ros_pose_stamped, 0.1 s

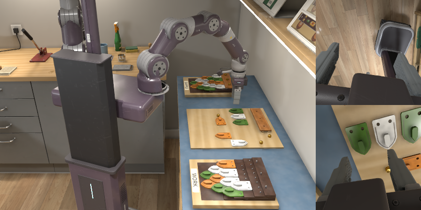R 423 -474 90, -2 0 -100, -95 -30 2, 62. L 365 378 263, 0 0 -100, 0 -100 0, 94. Base. Camera -1066 -698 849, 81 35 -47, 39 -92 -3
right_pose: {position: {x: 0.4232, y: -0.4742, z: 0.0900}, orientation: {x: 0.807, y: -0.591, z: -0.008, w: 0.004}}
right_gripper: {position: 0.0619}
left_pose: {position: {x: 0.3653, y: 0.3778, z: 0.2626}, orientation: {x: 1.000, y: 0.000, z: 0.001, w: 0.000}}
left_gripper: {position: 0.0940}
base: {forward: 0.0000, left: 0.0000, turn_left: 0.000}

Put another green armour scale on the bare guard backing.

right_pose: {position: {x: 0.4368, y: -0.4713, z: 0.0659}, orientation: {x: 0.808, y: -0.590, z: -0.004, w: 0.001}}
left_pose: {position: {x: 0.3654, y: 0.3778, z: 0.2626}, orientation: {x: 1.000, y: 0.000, z: 0.001, w: 0.001}}
base: {forward: 0.0001, left: 0.0000, turn_left: 0.001}
